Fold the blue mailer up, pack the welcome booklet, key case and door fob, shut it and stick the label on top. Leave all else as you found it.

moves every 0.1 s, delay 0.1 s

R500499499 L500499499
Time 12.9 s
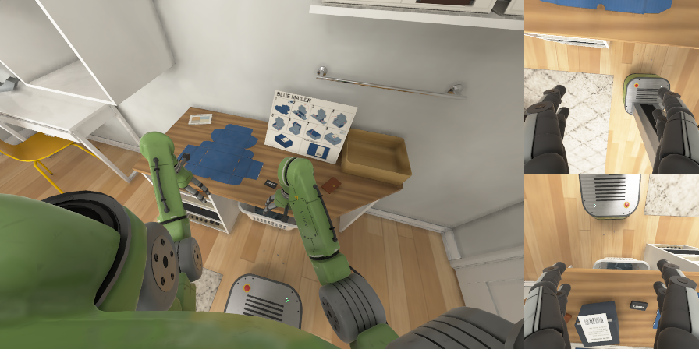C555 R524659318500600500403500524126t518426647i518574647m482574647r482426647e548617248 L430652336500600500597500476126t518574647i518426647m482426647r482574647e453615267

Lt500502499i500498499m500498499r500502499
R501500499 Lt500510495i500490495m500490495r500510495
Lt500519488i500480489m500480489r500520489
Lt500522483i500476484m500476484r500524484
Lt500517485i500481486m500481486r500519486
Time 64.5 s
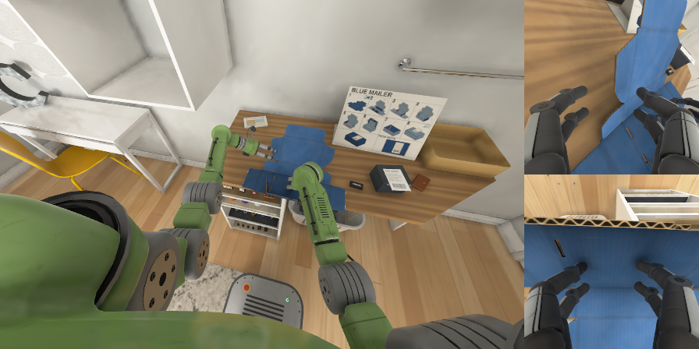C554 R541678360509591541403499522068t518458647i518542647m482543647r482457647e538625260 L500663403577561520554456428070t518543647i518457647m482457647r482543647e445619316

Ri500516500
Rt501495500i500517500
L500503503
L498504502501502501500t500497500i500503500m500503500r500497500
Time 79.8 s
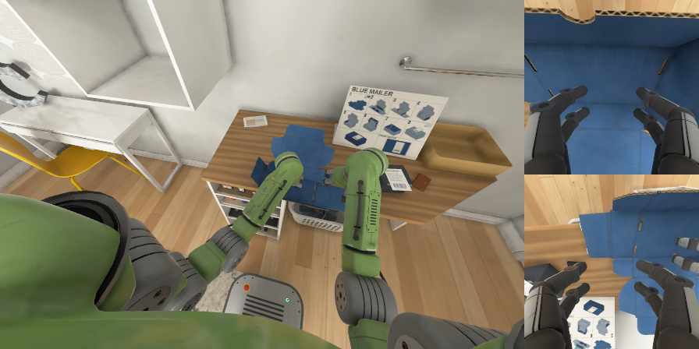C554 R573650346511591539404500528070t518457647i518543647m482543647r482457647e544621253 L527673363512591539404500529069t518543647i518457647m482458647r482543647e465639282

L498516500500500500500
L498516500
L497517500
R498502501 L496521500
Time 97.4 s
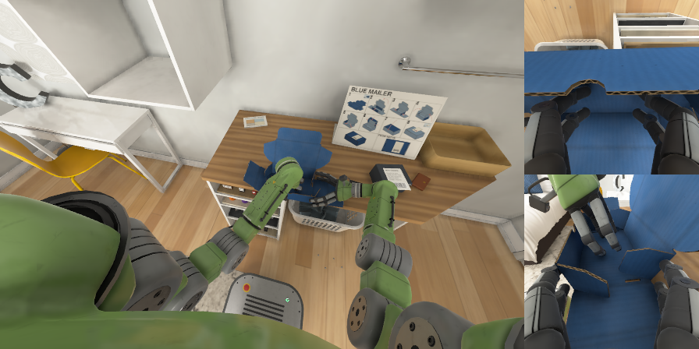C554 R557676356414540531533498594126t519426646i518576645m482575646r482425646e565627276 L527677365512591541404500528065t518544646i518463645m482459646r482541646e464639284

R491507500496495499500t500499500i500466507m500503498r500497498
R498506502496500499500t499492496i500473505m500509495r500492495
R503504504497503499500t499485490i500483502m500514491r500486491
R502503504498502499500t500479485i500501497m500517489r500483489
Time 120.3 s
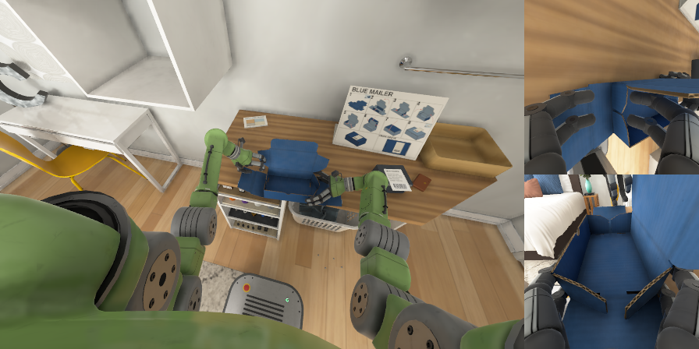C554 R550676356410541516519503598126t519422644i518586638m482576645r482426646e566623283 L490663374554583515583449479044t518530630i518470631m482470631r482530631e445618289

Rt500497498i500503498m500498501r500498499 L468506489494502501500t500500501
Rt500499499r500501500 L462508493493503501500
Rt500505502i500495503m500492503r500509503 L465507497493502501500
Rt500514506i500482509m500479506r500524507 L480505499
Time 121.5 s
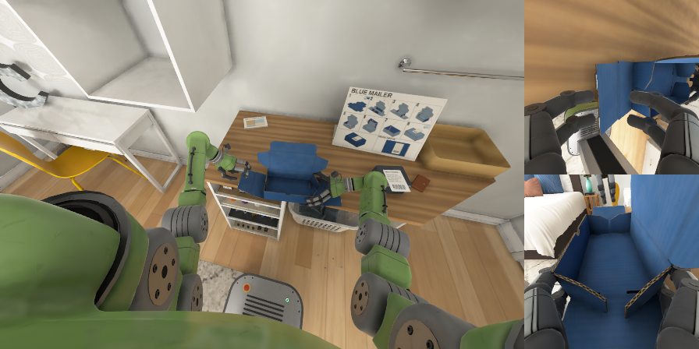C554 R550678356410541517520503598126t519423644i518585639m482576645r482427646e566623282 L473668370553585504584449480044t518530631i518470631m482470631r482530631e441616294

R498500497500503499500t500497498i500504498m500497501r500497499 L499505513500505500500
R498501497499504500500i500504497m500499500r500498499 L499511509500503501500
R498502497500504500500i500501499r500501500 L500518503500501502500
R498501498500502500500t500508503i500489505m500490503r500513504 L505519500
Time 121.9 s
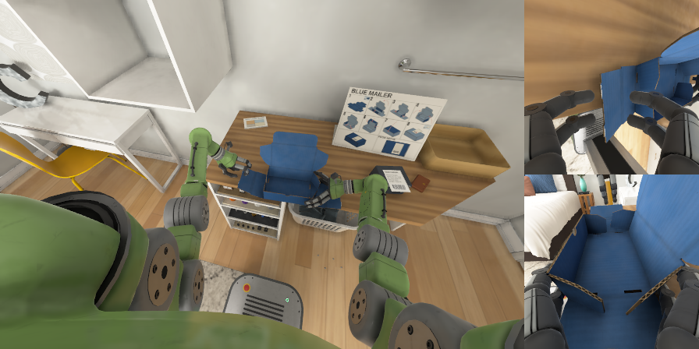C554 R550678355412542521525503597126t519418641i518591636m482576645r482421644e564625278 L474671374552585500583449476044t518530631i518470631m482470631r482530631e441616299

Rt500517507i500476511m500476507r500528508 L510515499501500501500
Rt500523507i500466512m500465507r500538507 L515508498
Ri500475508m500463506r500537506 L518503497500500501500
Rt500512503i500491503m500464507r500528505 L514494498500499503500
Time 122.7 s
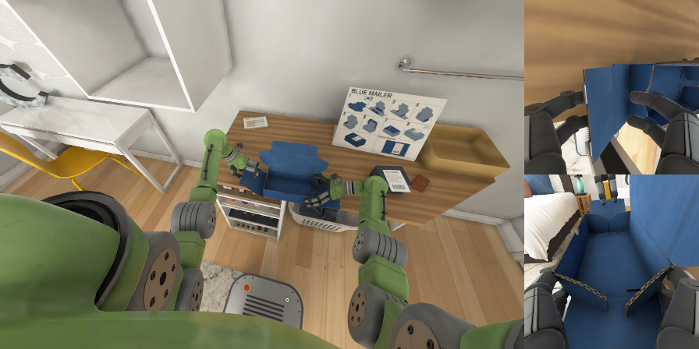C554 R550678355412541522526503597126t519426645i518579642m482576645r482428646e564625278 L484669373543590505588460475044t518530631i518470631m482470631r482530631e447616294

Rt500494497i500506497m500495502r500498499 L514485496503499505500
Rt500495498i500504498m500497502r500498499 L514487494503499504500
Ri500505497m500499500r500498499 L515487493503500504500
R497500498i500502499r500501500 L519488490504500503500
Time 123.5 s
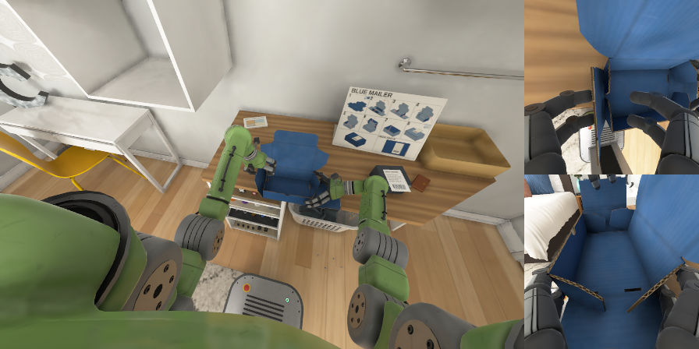C554 R550677355412541522526503597126t519424644i518582641m482575646r482426645e564625278 L502657366530593520593475474045t518530631i518470631m482470631r482530631e453616283

Rt500514503i500486504m500465506r500529505 L527505490501500504500
Rt500504501i500501500m500476506r500517504 L524510492500500504500
Rt500499500i500509496m500484505r500509502 L522515493500499504500
Rt500496499i500514494m500489504r500503501 L518519494m500504499
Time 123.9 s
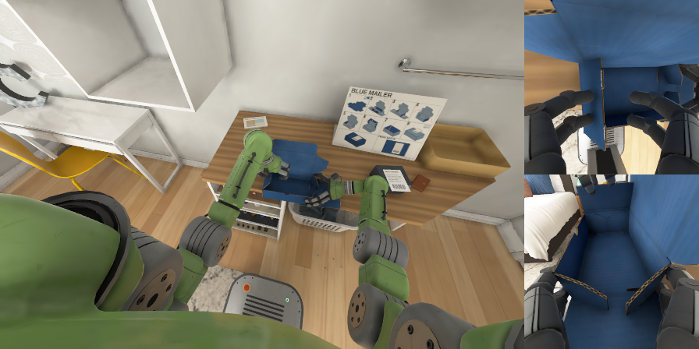C554 R550678355412541522525503597126t518427645i518575643m482575645r482429646e564625278 L514659362524595522595482474044t518530631i518470631m482467631r482530631e457616282

Rt500494498i500509496m500493503r500501500 L512520496t500497500i500502500m500502500r500498500
Rt500495498i500507497m500495502r500498500 L498501499t500494500i500505500m500501501r500495500
Rt500496498i500504497m500497501r500497499 L482474503i500505500m500499501e509489506
Rt500497498i500505497m500499500r500497499e516493506 L468463507500500498500i500505500r500495500e504492507
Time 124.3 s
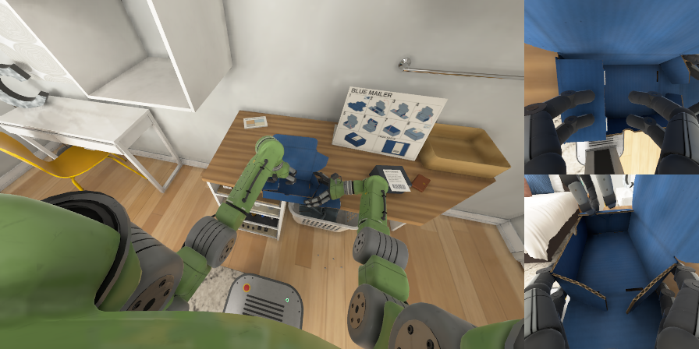C554 R550678355412541522526503597126t518420643i518587638m482576645r482424645e564625278 L517660361523595522595483474037t518526631i518473631m482469631r482527631e457616282

Rm500501500r500499499e517492506 L459467508499501497500t500498500e501496509
Rt500504502i500496503m500495502r500508503 L452480511498501496500t500502499i500501499m500502499r500499499
Rt500513505i500482508m500482505r500522506 L447493514498501496500t500499499i500506498m500508498r500495498
Rt500522507i500469512m500467507r500535507 L445500515498501496500t500498498i500507497m500509497r500493497
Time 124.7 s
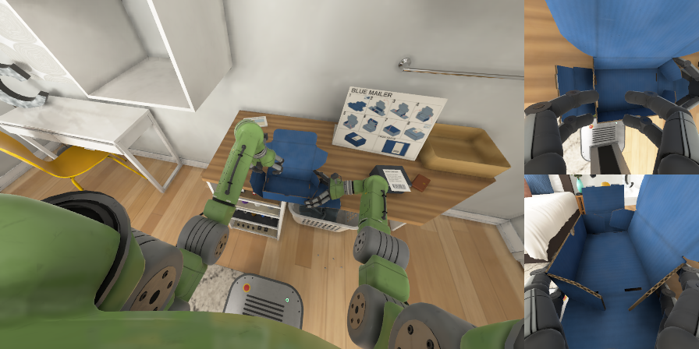C554 R550677355412541522526503597126t518420642i518590637m482576645r482424644e564624279 L500648365528594521594478474033t518525630i518476630m482469631r482524630e451615284

Rt500520506i500470511m500464507r500537507 L447503514499500496500t500498500i500500501m500502500r500500501
Rt500514504i500485505m500465507r500529506 L464503509499500498500m500504501
Rt500505502i500503499m500477506r500517504 L485503504t500499500i500501500m500504500r500499500
Rt500499500i500511495m500485504r500509502 Lt500501501i500498501m500500501r500502501
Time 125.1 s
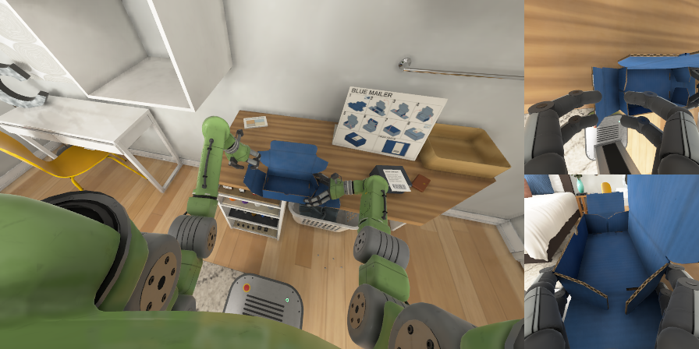C554 R550677355412541522526503597126t518428645i518574644m482575646r482429646e565624278 L483648369533592520593473473028t518523630i518478630m482475630r482522630e447615285

Rt500496499i500515493m500490503r500504501 L499501500500500500500t500500501m500501501
Rt500494497i500508496m500493502r500500501 L499501500m500500501
Rt500494498i500505498m500495502r500498500 Li500499500
Rt500496498i500504498m500497501r500498499
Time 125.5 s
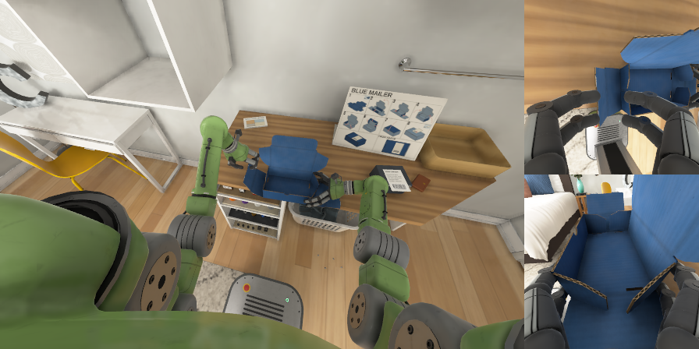C554 R550677355412541522526503597126t518422643i518586638m482576645r482425645e564624278 L482648369533592520593473473029t518523631i518477631m482477631r482523631e447615285

Rt500497499i500504498m501500500r500498499
Rm500501500r500500499
Rt500505502i500494503m500495502r500508503
Rt500514505i500483508m500483505r500520506
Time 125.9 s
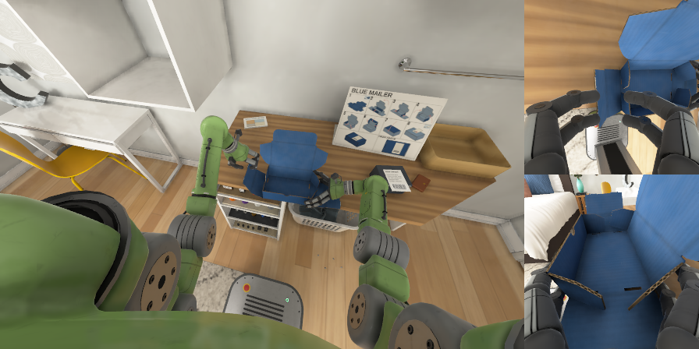C554 R550677355412541522526503597126t518417641i518591636m482577645r482423644e564624278 L482648369533592520593473473029t518523631i518477631m482477631r482523631e447615285

Rt500522507i500470511m500469507r500533507
Rt500519506i500470511m500465507r500537507
Rt500514504i500483506r500531506
Rt500506502i500501500m500476506r500518504
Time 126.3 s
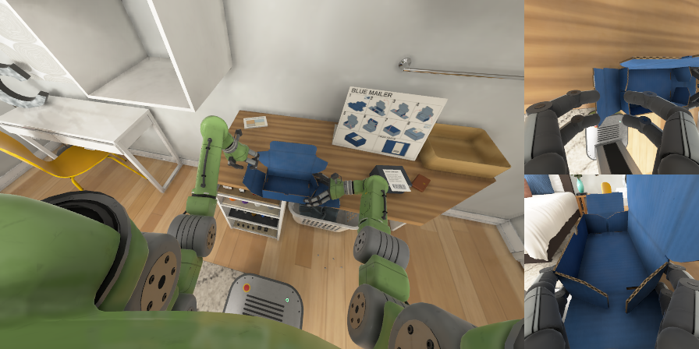C554 R550677355412541522526503597126t518429646i518574644m482575646r482430647e564624279 L482648369533592520593473473029t518523631i518477631m482477631r482523631e447615285

Rt500499499i500510495m500486504r500507502 L495503501
Rt500495499i500513494m500490504r500503501 L481507502499499498500
Rt500493497i500509496m500493502r500499500 L468510503498498496500
Rt500494497i500506497m500496501r500498499 L462512504498498496500
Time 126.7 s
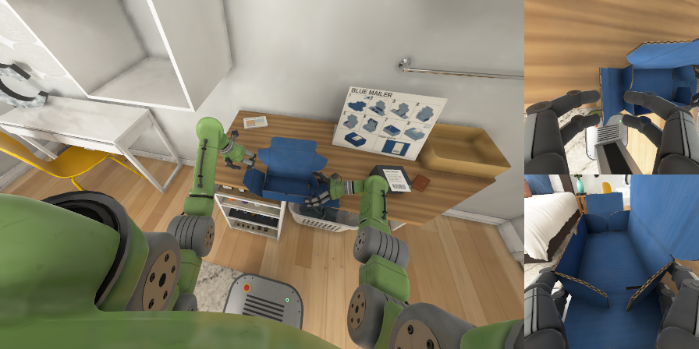C554 R550677355412541522526503597126t518423644i518586639m482576645r482426646e564624278 L475650370535592519592470475029t518523631i518477631m482477631r482523631e444615285

Rt500496498i500504498m500498501r500498499 L465515505498499496500
Rt500497499i500504498r500497499 L479528506498500494500
Ri500503498m500501500r500497499 L494540506498500494500
Rt500501501i500499501m500498501r500501500 L503543506499500494500
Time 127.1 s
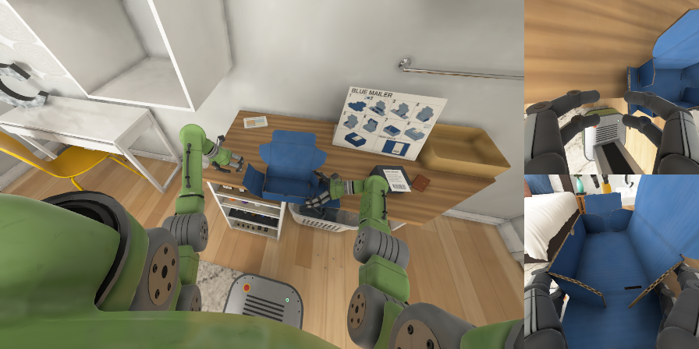C554 R550677355412542522526503597126t518417641i518590636m482576645r482422644e565624278 L467661372543589517589461477029t518523631i518477631m482477631r482523631e441619287

Rt500509504i500488506m500487504r500513504 L510540504499501493500
Rt500518506i500474511m500473506r500526507 L523528499499501492500
Rt500522507i500467512m500465507r500534507 L534516495499501492500
Ri500475508m500465506r500533506 L537508494499501493500
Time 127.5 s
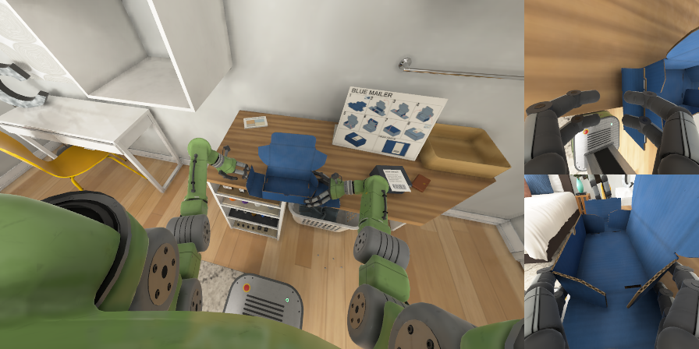C554 R550677355412541523526503596126t518428646i518574644m482572646r482429646e565624278 L476672372553583515584451476029t518523631i518477631m482477631r482523631e442623287

Rt500509503i500495502m500472506r500521505 L536506495499501492500
Rt500502500i500504498m500482504r500512503 L530507496501501487500
Rt500498499i500509496m500488504r500505502 L524507497502500482500
Rt500495498i500512494m500492502r500501500 L521504496504500485500
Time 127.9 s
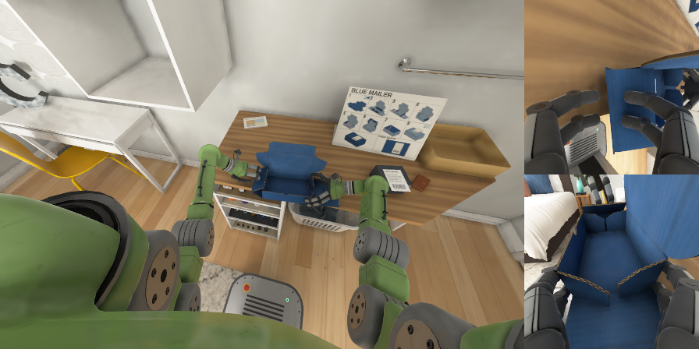C554 R550677355412541523526502597126t518427645i518578642m482573646r482430647e564624278 L490673370568572515573436475029t518523631i518477631m482477631r482521628e443626286

Rt500493497i500508496m500496501r500497499 L520501496505499491500
Ri500506497m500498501r500496499 L520499496505498500500r500504505
Rt500495498i500505497m500499500r500495498 L520499496505497507500r500505506
Ri500505497m500500501r500496498 L518499497506496512500
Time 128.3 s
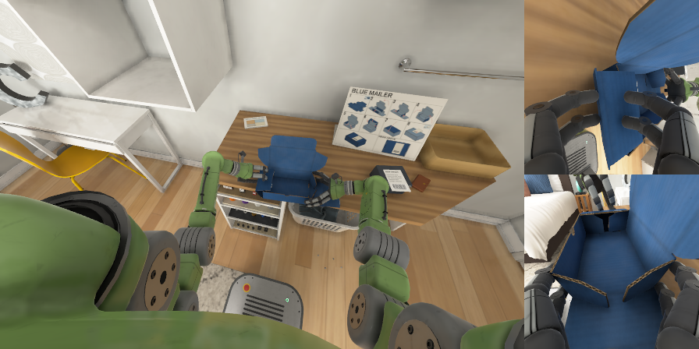C554 R551677355412542523526503596126t518420642i518587638m482575645r482425645e565624279 L499670369569569521572436472030t518523631i518476631m482477631r482522628e446627280

Rt500498499i500504498m500499500r500496498 L515500498508495515500r500503505
Rt500499499i500501500m500502499r500496498 L509503501509493518500
Rt500499499i500496503m500505497r500495497 L504506502509493519500
Rt500498500i500493505m500507496r500495498 L500507502506496513500r500498502
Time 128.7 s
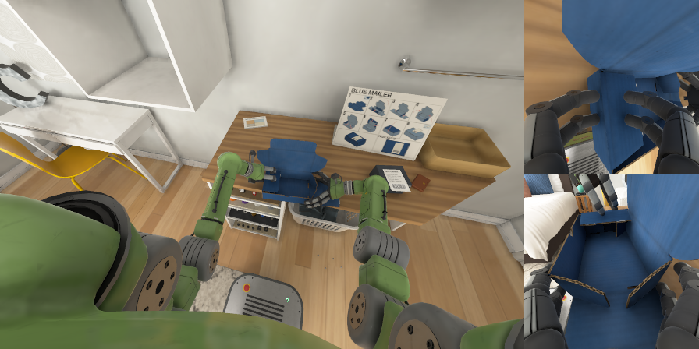C554 R550677356412541523526503597126t518417641i518590637m482578644r482420642e564624279 L504670369549580535587459473030t518523631i518477631m482476631r482527631e448627274

Rm500506497r500496498 L499509502504498508500m500502499
L500514503507496513500r500497502
L500519505511493519500
L499523505512493518500r500495504
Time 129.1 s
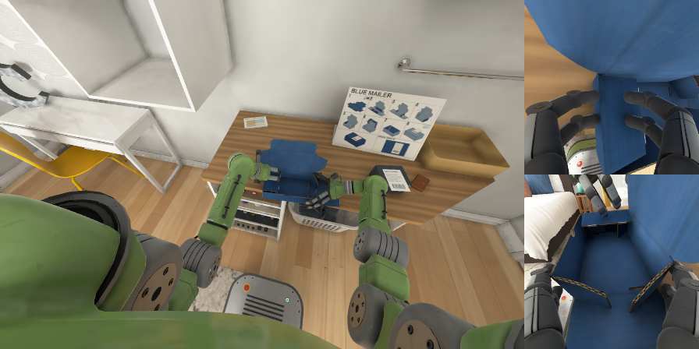C554 R550677356412541522526503597126t518416641i518584641m482584641r482416641e565624280 L505669371532582547594478475030t518523631i518477631m482475631r482527627e450627272

L497527505510495514500r500495507
L495528504506497509500r500495509
Lm500506499r500496512
Lm500508499r500498514
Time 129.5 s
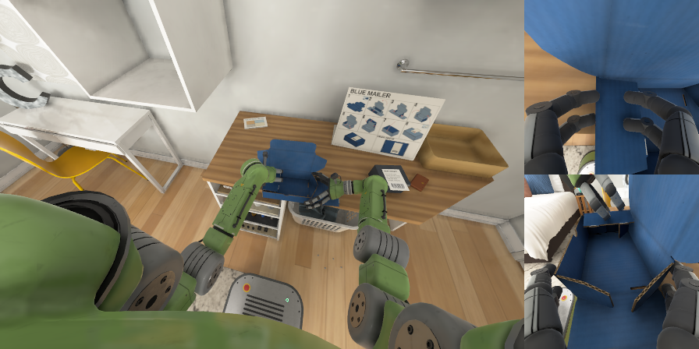C554 R550677357412541523526503597126t518416641i518585640m482584641r482416641e564624282 L506669373522580556597489478030t518523631i518477631m482472631r482523623e450628272

Lm500509499r500498515
Ri500498501 L492525504500500503500m500510498r500498516
L495515503500500502500m500512498
L497506502499500499500m500513497r500498514
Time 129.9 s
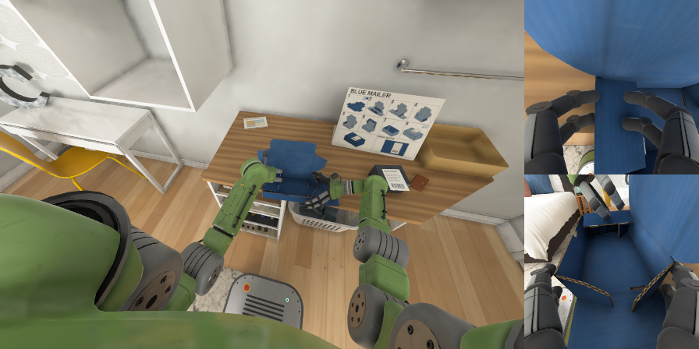C554 R550677357412541523526503597126t518416641i518585640m482584641r482416641e564624281 L506668372523580555597488477030t518523631i518477631m482470633r482521627e450628271

Ri500498501 L495507502496502493500m500515495r500500512
L492510501492504488500m500514494
Rt500501500 L490511500490505486500m500514494r500501506
Ri500500501 L491511499489506485500m500512494r500501503
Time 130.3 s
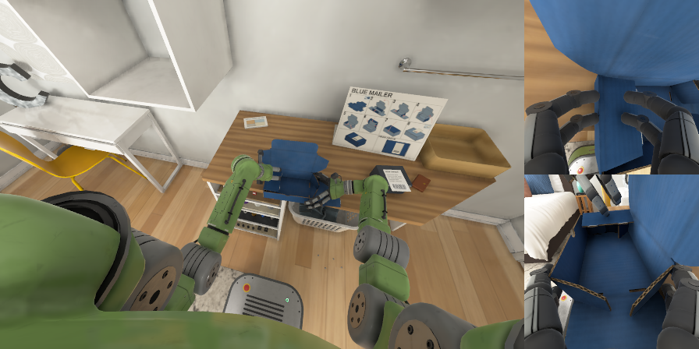C554 R550677356412541522526503597126t518415641i518584641m482584641r482416641e565624279 L505667370540580545591468475030t518523631i518477631m482477631r482523637e449627270

Ri500500501 L493510498491506484500r500500501
Ri500499500 L494507498493506484500m500507496r500499499
R497501499i500499500 L494504498494506483500m500505498r500498498
L494502498494505482500m500503499r500498496
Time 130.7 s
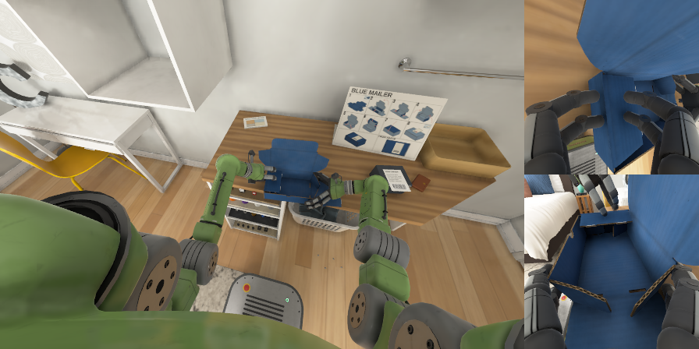C554 R550677355412541522526503597126t518415640i518585640m482584641r482416641e564623279 L504668368563571532578444472030t518523631i518477631m482483627r482526638e447628273

Rt501503501 L494500499494505482500m500501500r500497495
Ri500498501 L495500499494505484500m500499501r500496494
L496501500496503490500m500498501r500497494
Rt500502501 Lm500497501r500498495
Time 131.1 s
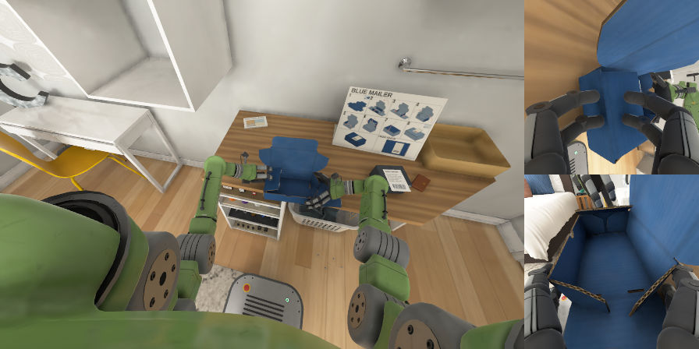C554 R550677355412541522526503597126t519416640i518585640m482584641r482416641e564624279 L503667367579557523561426472030t518523631i518477631m482483628r482522631e445628278

Lm500496502r500500498
Lr500502501
Ri500497501 Lm500496502
Lr500502502
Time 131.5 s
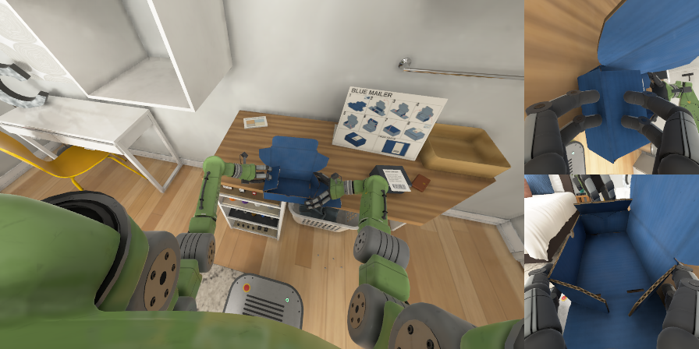C554 R550677355412541522526503597126t519417640i518585640m482584641r482416641e564624279 L503667367579557523561426472030t518522631i518477631m482479630r482522629e445628278

Lr500502502
hold
Rt499501501
L498503500
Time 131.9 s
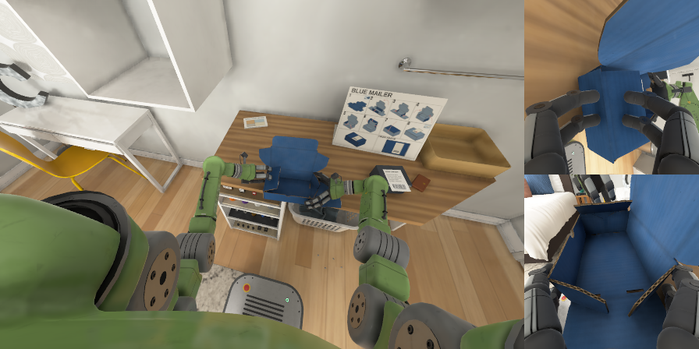C554 R550677355412541522526503597126t519416640i518584640m482584641r482416641e564624279 L503667367579557523561426472030t518523631i518477631m482477630r482523631e445628278

Lr500501501
Rt500501501i500498502
hold
hold
